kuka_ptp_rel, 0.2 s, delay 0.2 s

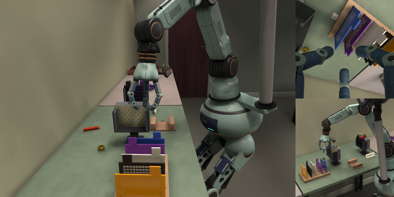R joints -21 16 95 -1 50 -45, 482 192 993, 14 10 -99, 39 91 15, 43, tips 0 -29 147, 26 14 146, -26 14 146. Torso joints 217. Base. Camera 693 779 1222, -34 -89 -31, -93 37 -4

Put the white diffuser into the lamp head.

PTP_REL {A1 -4.13, A2 9.06, A3 -12.12, A4 -1.58, A5 7.96, A6 5.18}
GRIP(43.5)
